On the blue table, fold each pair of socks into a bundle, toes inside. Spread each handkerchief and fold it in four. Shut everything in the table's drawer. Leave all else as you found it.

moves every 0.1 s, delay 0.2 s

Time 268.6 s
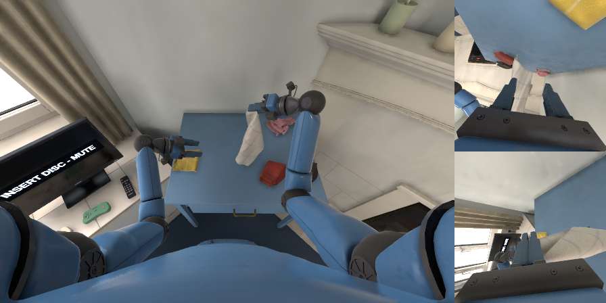C557 R519617373430553547566574515005e557640288 L467662356583550525471501596053e437650265 E500556

R485504483501495500500 L524491511502506496500
R487504485501496500500 L522492510501505496500
R489503486500496500500 L520493510501504497497
R490503488 L516494508501504498500
R492502491500498500500 L513495506501503498500
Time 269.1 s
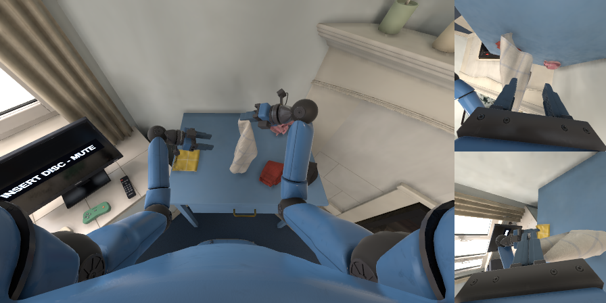C557 R511620364426553542564574521005e554644282 L481657363589543517481500598050e439647274 E500556

R496501495 L507497503
R499500498500499500500
hold
hold
hold
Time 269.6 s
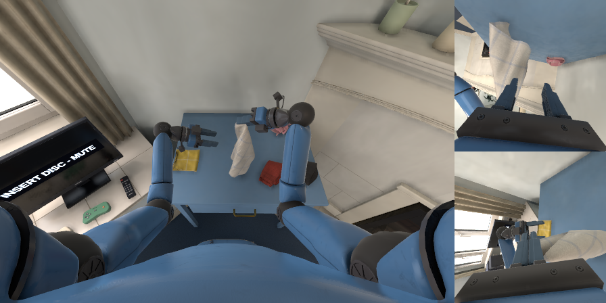C557 R509621360425553539564574523005e553645280 L485655365590541514485500599050e440645278 E500556

L500500500
hold
hold
hold
hold
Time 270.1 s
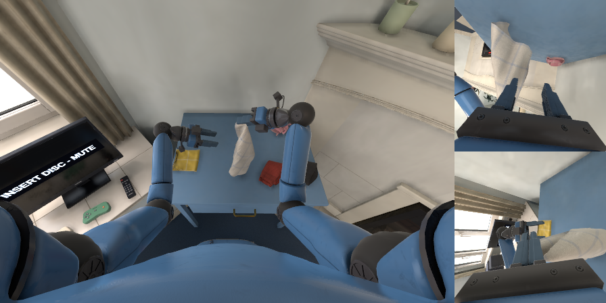C557 R509621360425553539564574523005e553645280 L485655365590541514485500599050e440645278 E500556

hold
hold
hold
hold
hold
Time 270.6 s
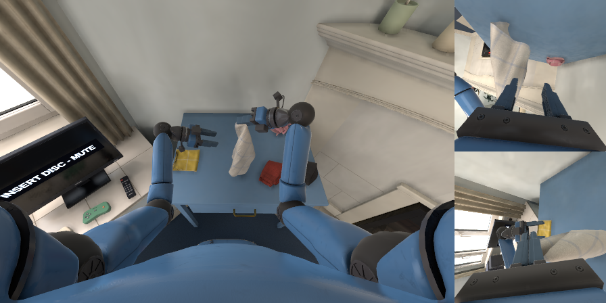C557 R509621360425553539564574523005e553645280 L485655365590541514485500599050e440645278 E500556

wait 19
R500501503 L498503497502502503500
R500503506500501499500 L497506494505503506500
R501504507 L496508492506503509500
R501505508499502500500 L494509491506503510500
R502505509499502500500 L493509491508504511500
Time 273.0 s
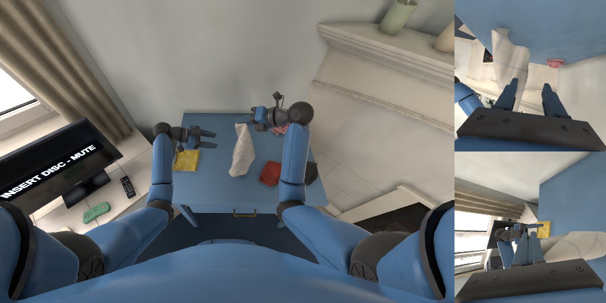C557 R509622362425553540564573522005e552645280 L484657363588546514488494599050e440645278 E500556

R501505509 L493511490508504512500
R501506510500502499500 L493512489508504513500
R502507511499502499500 L493512489509505513500
R502507511499502499500 L493512489509505513500
R502507511499502500500 L494512489509505514497
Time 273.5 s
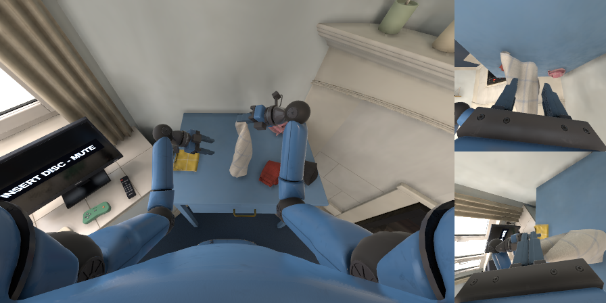C557 R509625367427555541566573519005e552644281 L481663358577562515498478598050e442648273 E500556

R502507512499502500500 L495512489509504514497
R502507512499502500500 L496511490509504513500
R502507512500502499500 L497511491509505512497
R502508511500502499500 L498511491508505512500
R502509511499502499500 L500510491505507512500
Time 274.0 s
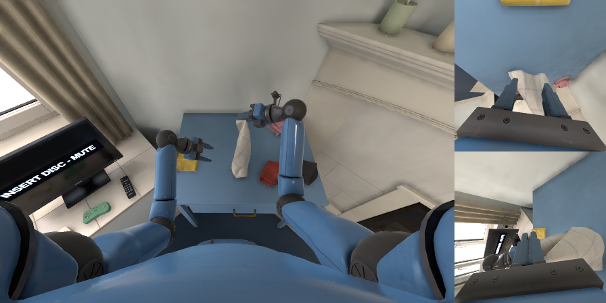C557 R510629374429556543566573516005e552643284 L478670352560577521514463592047e444650265 E500556

R502510512499502499500 L503510491502510511500
R502511512499503499500 L506510491501512511500
R503512513499503499500 L507511491500513511500
R503513514499503498500 L509511491499513511500
R503515514499503498500 L511510491499513511500
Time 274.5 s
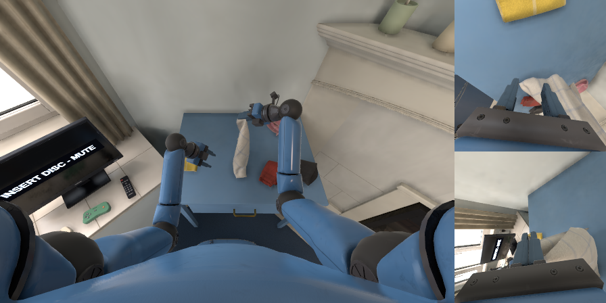C557 R511635381432558545568572511005e552642286 L479676347546587518538462584047e446651261 E500556

R503516514499502498500 L512510492499513512500
R503516514499502499500 L512511492499513512500
R504515514499503499500 L513510493500513511500
R504516514499503498500 L514510493500513510500
R503516513499502498500 L514509493499512510500
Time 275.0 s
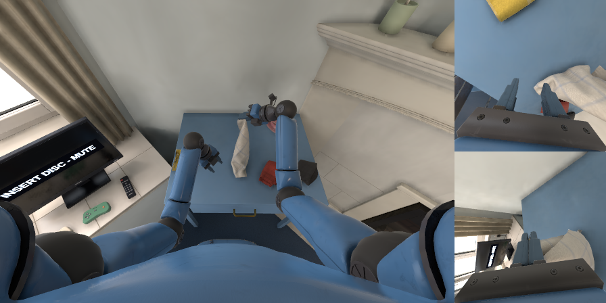C557 R513643389435561546571570507005e552640288 L485682343529595507565475572047e450650265 E500556

R503515513500502499500 L514509494499512510500
R503514513500502499500 L513508495500511509500
R503513512499502499500 L512507495500510508500
R502512510499502499500 L511506495500509508500
R502511509499502499500 L510506496500508507500
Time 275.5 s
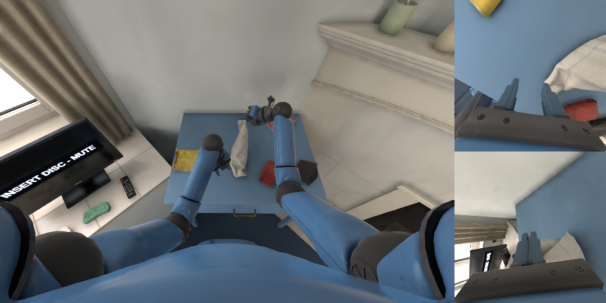C557 R515652396439563548573569503005e552638291 L493687340512599501583490555047e456649267 E500556

R502509508500502499500 L509505497499507506500
R501507506500501499500 L507504497499506505500
R501504503
hold
hold
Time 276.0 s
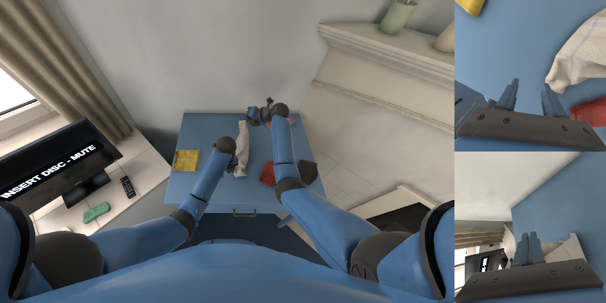C557 R515657401441564549574567501005e551636294 L497690338500600499590500543047e460647269 E500556

hold
hold
hold
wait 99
L496499504500497498500
L492498509500492496500
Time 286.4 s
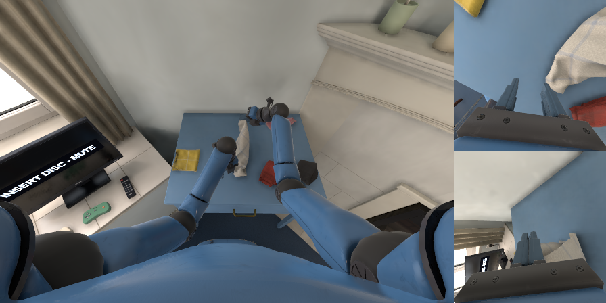C557 R516657401441564549574567500005e552636294 L497690338500600499590500543047e461647269 E500556

L489498512501489495500
L487497513501488495500
L486497515500486494500
L485496516500485493500
L484496517500484493500
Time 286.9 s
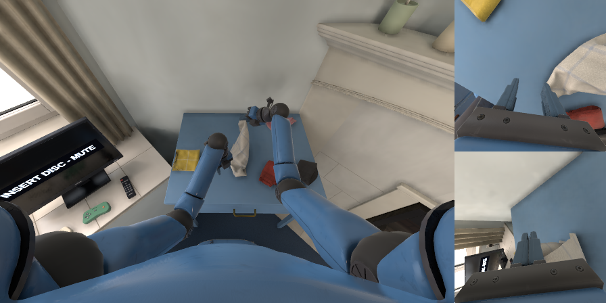C557 R516657401441564549574567500005e552636294 L492689343508600501581493558047e458647270 E500556

L484496518500484493500
L485497518500484492500
L487497519501484492500
L488497518501484493500
L490498518500485494500
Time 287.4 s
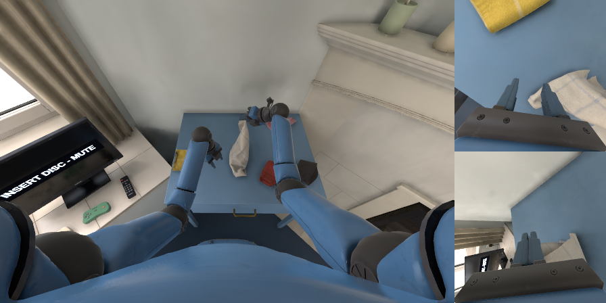C557 R516657401441564549574567500005e552636294 L484687353522597505558483580047e453647274 E500556

L493498517499485493500
R500500500 L495499517498485493500
L497499517497485493500
L499499517496485492497
L500499518496484492500
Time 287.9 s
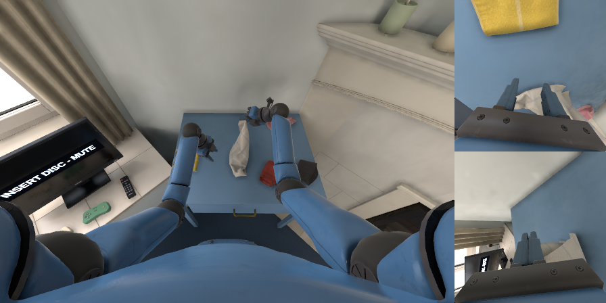C557 R516657401441564549574567500005e552636294 L479686363532594511530479593047e450645278 E500556

L501499519496484492500
L503499519496484492500
L503499519496484492500
L504499519496484492500
L504499519496485493500
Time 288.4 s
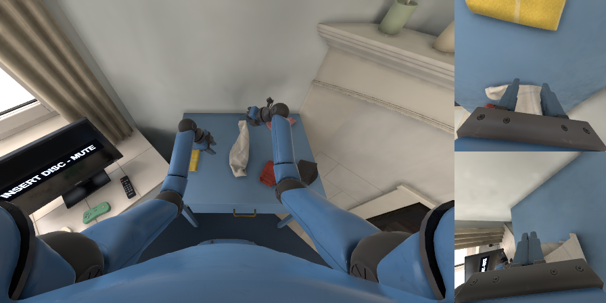C557 R516657401441564549574567500005e552636294 L480686373542589515497485599044e449642285 E500556

L504499517497486493500
L504499516497487494500
L504500515497488494500
L504499514497489495500
L502500511498491495500
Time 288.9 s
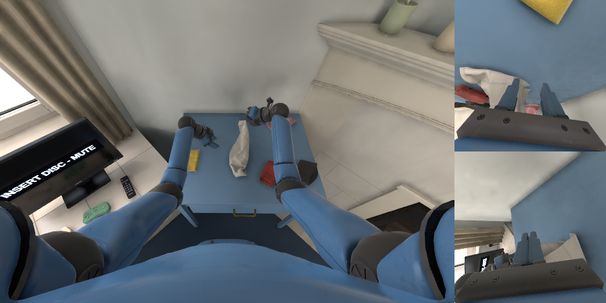C557 R516657401441564549574567500005e552636294 L482686383549585521469494595044e448638290 E500556

L502499509499493496500
L501500504499496498500
L500499501
hold
hold
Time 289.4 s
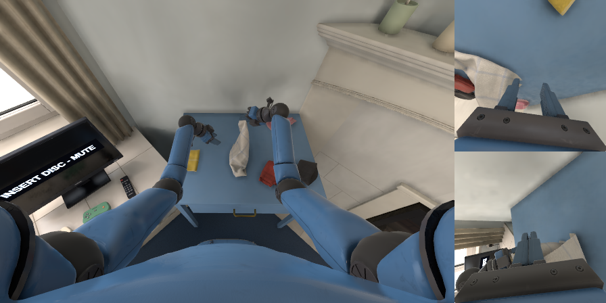C557 R516657401441564549574567500005e552636294 L483686388552582525457500590044e448636293 E500556

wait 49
R504489498500502500500
R508478496500503501500
R511473494501504502500
R513472494501504502500
R515478494500505502500
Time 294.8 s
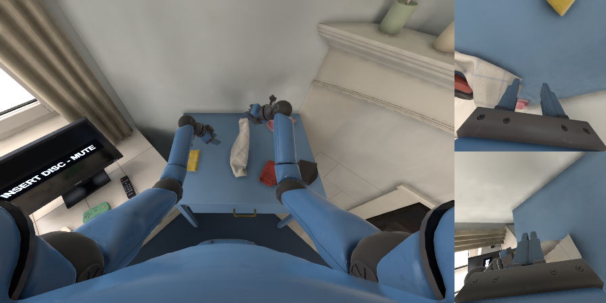C557 R518651400442564551573568498005e552637293 L483686388552582525457500590044e448636293 E500556

R516486494500505502500
R519495493499506501500
R522500493498507500500
R526504493498508500500
R528505493499508500500
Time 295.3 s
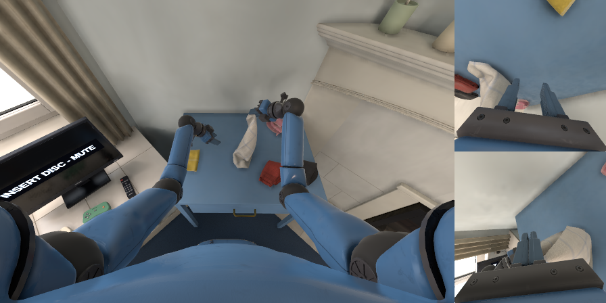C557 R527644396446562556571570490005e555639290 L483686388552582525457500590044e448636293 E500556

R529506492499507500500
R529507492498506501500
R528508493498507501500
R526508493499507500500
R523510492498506499500
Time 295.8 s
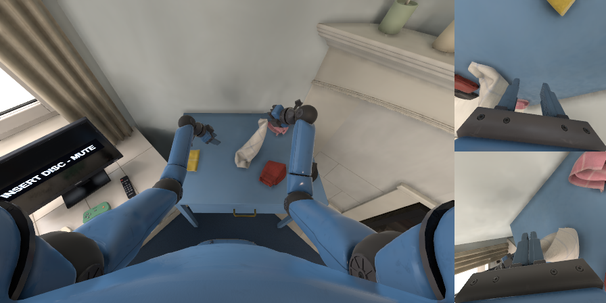C557 R543647392453564561568570479005e559642285 L483686388552582525457500590044e448636293 E500556

R522513492498506499500
R520515492498505500500
R520518492498505500500
R519520493498505499500
R518522493497505499500
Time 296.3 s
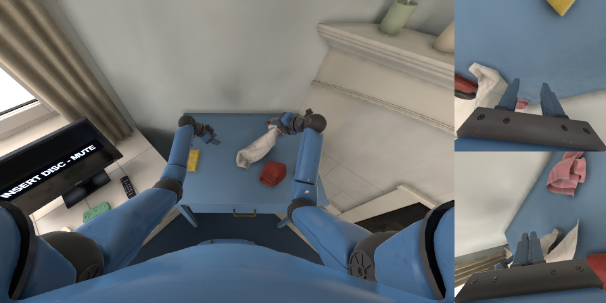C557 R555654388461566564565569469005e561645279 L483686388552582525457500590044e448636293 E500556

R516523492497506499500
R515523492497506500500
R514525492497505500500
R513525492497505500500
R511524492497505500500
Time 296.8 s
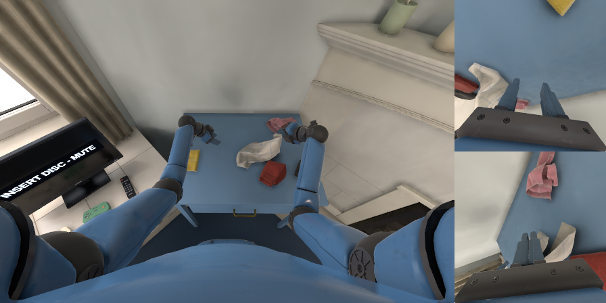C557 R565666384468570564562567459005e562647273 L483686388552582525457500590044e448636293 E500556

R509521493498504500500
R505512496
R501504498
hold
hold
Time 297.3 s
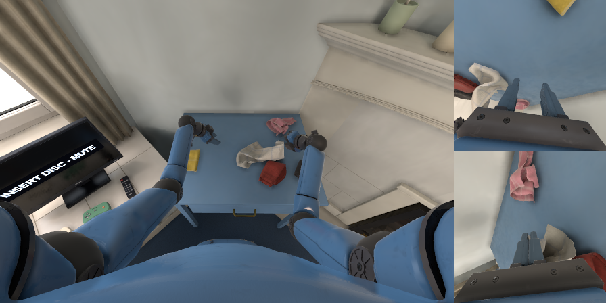C557 R569677381472572563559565453005e562649269 L483686388552582525457500590044e448636293 E500556

hold
R500499500
hold
hold
hold
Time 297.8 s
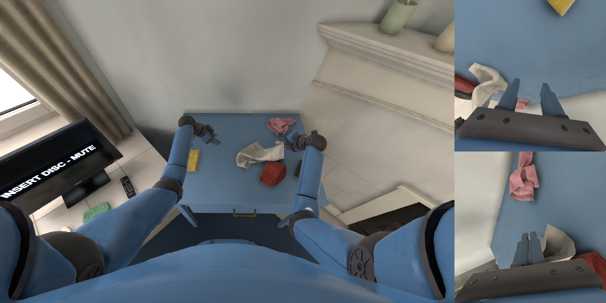C557 R569677381472572563559565453005e562649269 L483686388552582525457500590044e448636293 E500556

hold
hold
hold
hold
hold
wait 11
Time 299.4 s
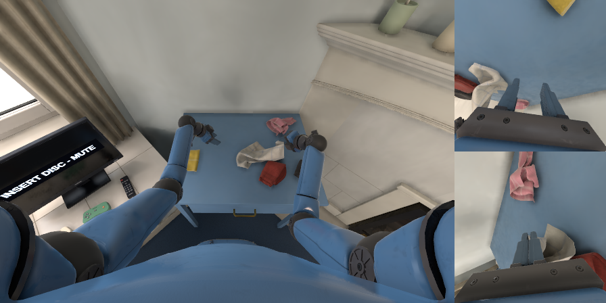C557 R569677381472572563559565453005e562649269 L483686388552582525457500590044e448636293 E500556

hold
hold
hold
hold
hold
hold
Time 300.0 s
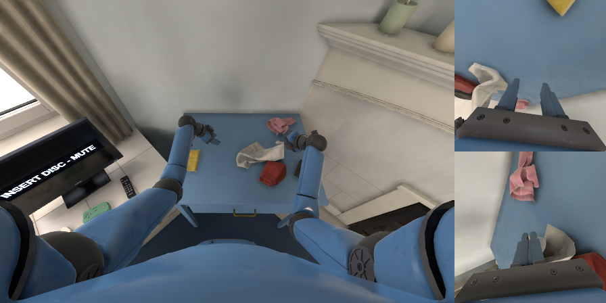C557 R569677381472572563559565453005e562649269 L483686388552582525457500590044e448636293 E500556

hold
hold
hold
hold
hold
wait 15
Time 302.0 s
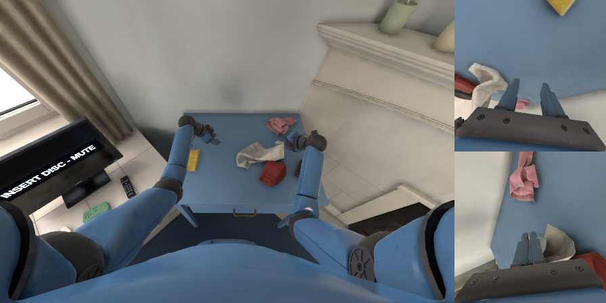C557 R569677381472572563559565453005e562649269 L483686388552582525457500590044e448636293 E500556

hold
hold
hold
hold
hold
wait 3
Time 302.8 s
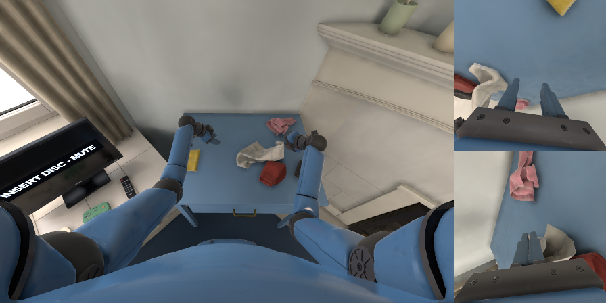C557 R569677381472572563559565453005e562649269 L483686388552582525457500590044e448636293 E500556

hold
hold
hold
hold
hold
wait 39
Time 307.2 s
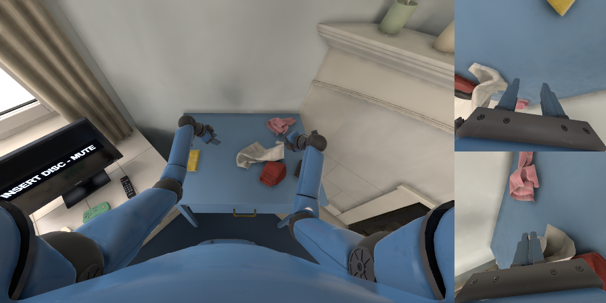C557 R569677381472572563559565453005e562649269 L483686388552582525457500590044e448636293 E500556

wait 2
R498500499 B501498500
R497500497 B502497500
R496500497 B503496500
R495500497 B504495500
R494499495 B505493500
R493500494 B506492500
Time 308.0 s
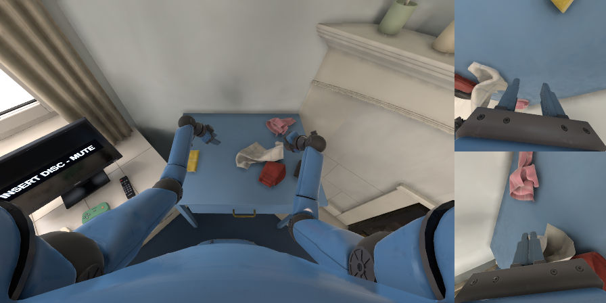C557 R568677380472572563560565453005e561649268 L483686388552582525457500590044e448636294 E500556

R492500494 B506491500
R491500493 B506491500
R489500492 B507490500
R488500491 B508489500
R488499492 B509488500
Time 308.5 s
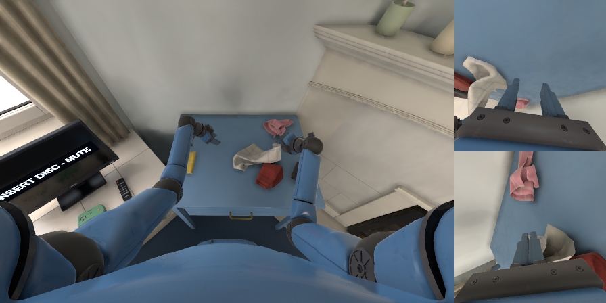C557 R564677377472572563560565453005e559650264 L483686388552582525457500590044e448636293 E500556

R488500492 B509488500
R488500491 B509487500
R487500490 B509487500
R486500490 B510487500
R487500490 B510487500
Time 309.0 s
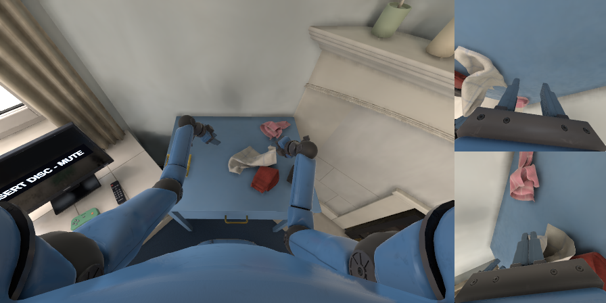C557 R557677372472572563560565453005e557652259 L483686388552582525457500590044e448636293 E500556

R487500490 B510486500
R487500491 B509487500
R488500491 B509487500
R487499491 B509488500
R488499491 B509488500
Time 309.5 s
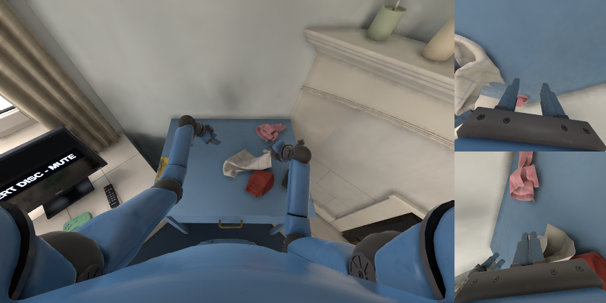C557 R550677367472572563560565453005e554653253 L483686388552582525457500590044e448636293 E500556

R489500492 B508489500
R489499493 B507490500
R490500493 B507491500
R491500493 B506491500
R493499494 B505492500
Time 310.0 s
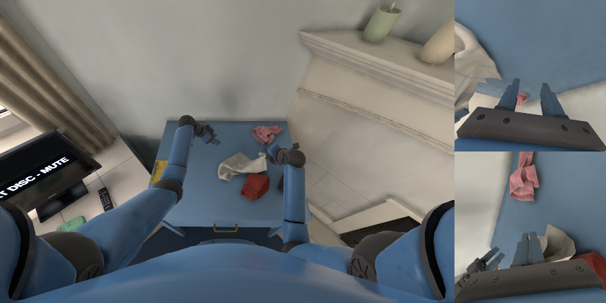C557 R543677362472572563560565453005e553654248 L483686388552582525457500590044e448636293 E500556

R494500495 B504493500
R494500496 B504495500
R495499497 B503496500
R497499498 B502497500
hold
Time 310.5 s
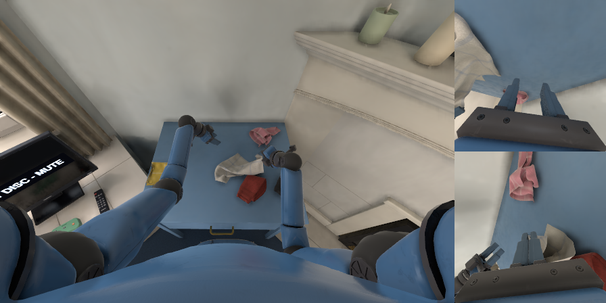C557 R539677359472572563559565453005e552654245 L483686388551582525457500590044e448636293 E500556

hold
R500499499
hold
hold
hold
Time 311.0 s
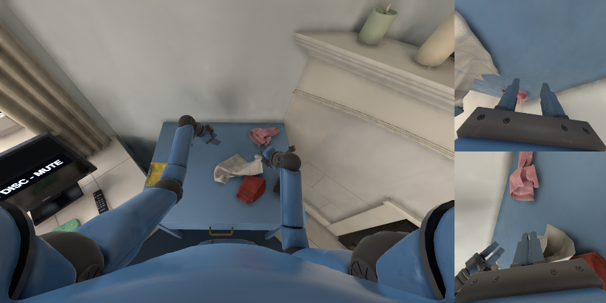C557 R539677359472572563559565453005e552654244 L483686388552582525457500590044e448636293 E500556

hold
hold
hold
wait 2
L502500498501503502500
L505501497502507504500
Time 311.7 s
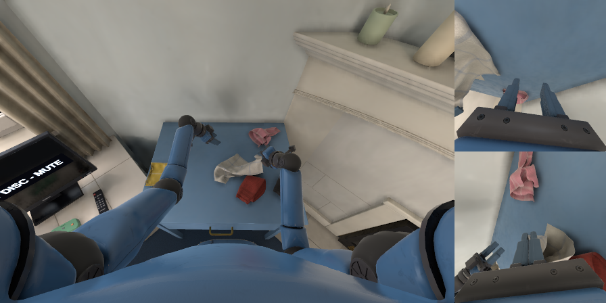C557 R539677359472572563560565453005e553654244 L483686388552582525457500590044e448636293 E500556

L507501496503509505500
L507501495503510506500
L508501494503512507500
L508501494503513508500
L508501494504513508500
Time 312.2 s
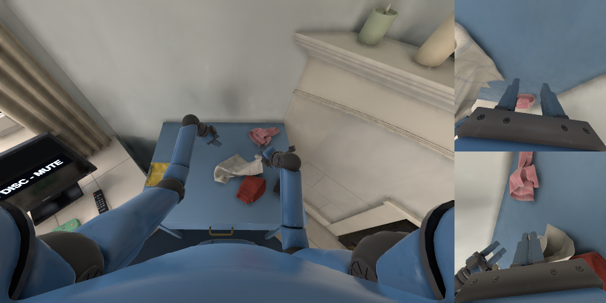C557 R539677359472572563560565453005e552654244 L486687386548585521471492596044e450636294 E500556

L509501494504514508500
L509501493504515509500
L510501493504515509500
L510502493504515509500
L510502494505516509500
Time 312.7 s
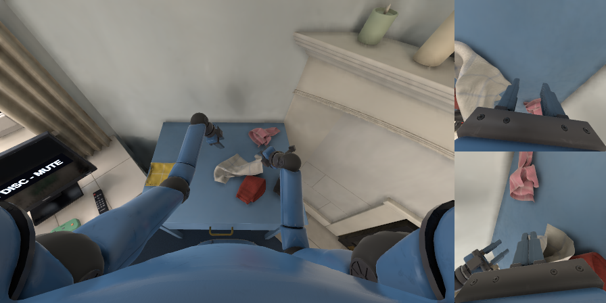C557 R539677359472572563560565453005e553654244 L491687382538591516500483599044e454635294 E500556

L509502494505516509500
L509502494504516509500
L510502494503515509500
L510502494502515508500
L511502493501515507500
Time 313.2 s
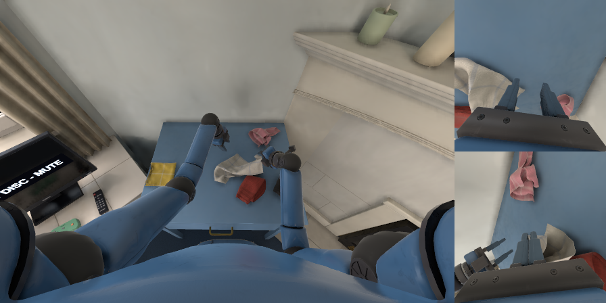C557 R539677359472572563560565453005e553654244 L496689379527595513533478592044e459634294 E500556

L512503493499516507500
L513504493498516508500
L513504493498517508500
L513504493499517508500
L513504493499517508500
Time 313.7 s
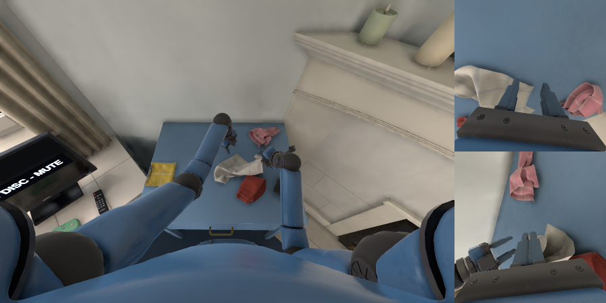C557 R539677359472572563560565453005e553654244 L503690375515599506561485578044e465631296 E500556

L512504493498516507500
L511503494498514506497
L508503495499511505500
L507502497499509504500
L503501498499505503500
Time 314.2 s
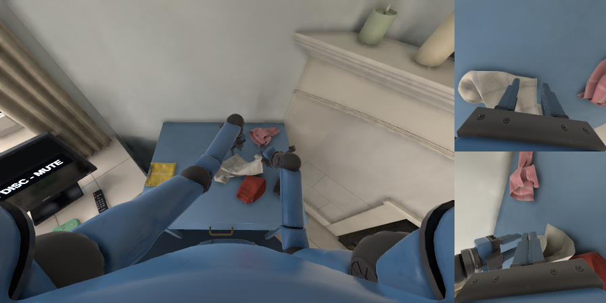C557 R539677359472572563560565453005e552654244 L509693372503600501583497556044e473625300 E500556

L501499499500502501500
hold
L500500500
hold
hold
hold
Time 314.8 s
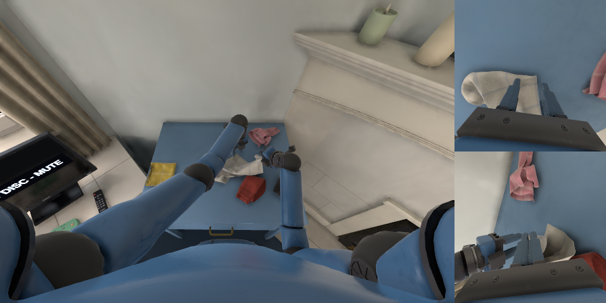C557 R539677359472572563560565453005e553654244 L511693371500600500586500550041e475623301 E500556

hold
hold
hold
hold
hold
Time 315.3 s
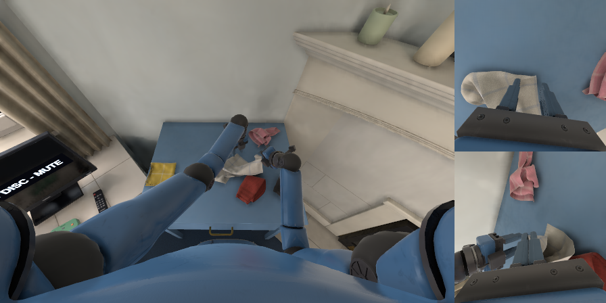C557 R539677359472572563560565453005e552654244 L511693371500600500586500551041e475622301 E500556

hold
hold
hold
hold
hold
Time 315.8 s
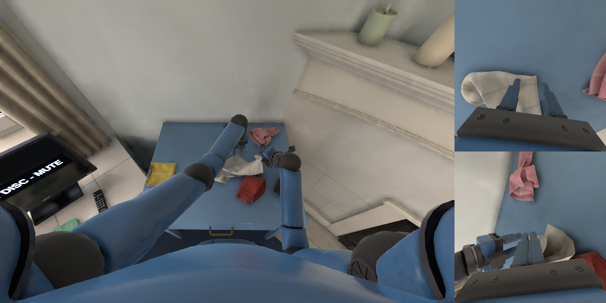C557 R539677359472572563560565453005e552654244 L511693371500600500586500551041e475623301 E500556

hold
hold
hold
hold
hold
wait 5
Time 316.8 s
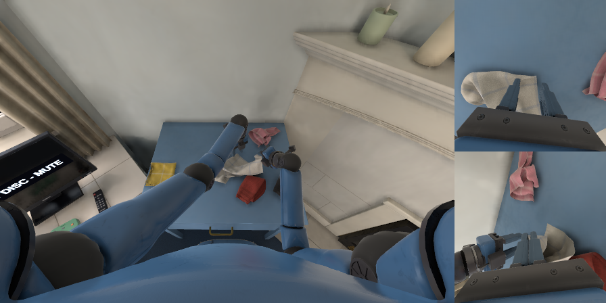C557 R539677359472572563560565453005e552654244 L511693371500600500586500551041e475623301 E500556

hold
hold
hold
hold
hold
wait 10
